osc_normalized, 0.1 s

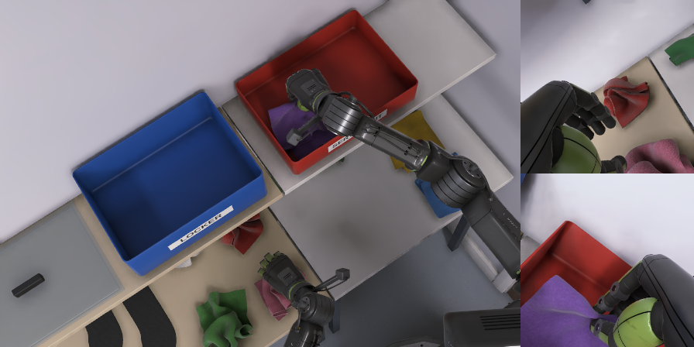R 730 -57 446, 30 -1 -95, 95 -2 30, 0, tips 17 34 124, 22 50 126, 2 46 125, -12 47 122, -27 49 109. L 494 166 141, 27 2 -96, -96 -8 -27, 33, tips 15 -23 124, 21 -71 125, 4 -71 125, -12 -71 122, -28 -73 109. Base. Camera 51 321 1932, 36 -13 -92, -55 -83 -10

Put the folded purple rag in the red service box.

[0.012, -0.003, -0.015, 0.000, 0.000, 0.000, 1.00, 0.000, 0.000, 0.000, 0.000, 0.000, 0.000, 0.000, 0.000, 0.000, 0.000, 0.000, 0.000, 0.000, 0.000, 0.000, 0.000, 0.000, 0.000, 0.000, 0.000, 0.000, 0.32, 0.000, 0.000, 0.000, 0.000, 0.000, 0.000, 0.000, 0.000, 0.000, 0.000, 0.000, 0.000, 0.000, 0.000, 0.000, 0.000, 0.000, 0.000]
